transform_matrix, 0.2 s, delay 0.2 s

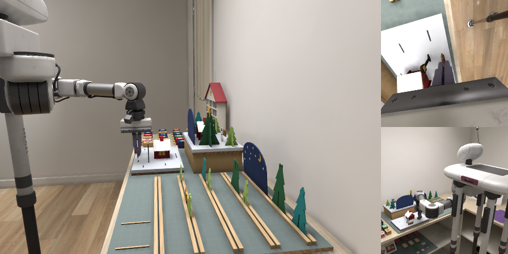R 502 223 73, 0 0 -100, -100 1 0, 2. Base. Camera 571 -772 334, 13 98 -17, 99 -14 -1
matrix: -0.009 -1.000 0.003 0.502 -1.000 0.009 0.002 0.223 -0.002 -0.003 -1.000 0.073; gripper: 0.002
base: 0.000 0.000 0.000

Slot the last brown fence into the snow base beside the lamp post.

matrix: -0.009 -1.000 0.004 0.502 -1.000 0.009 0.002 0.222 -0.002 -0.004 -1.000 0.069; gripper: 0.000
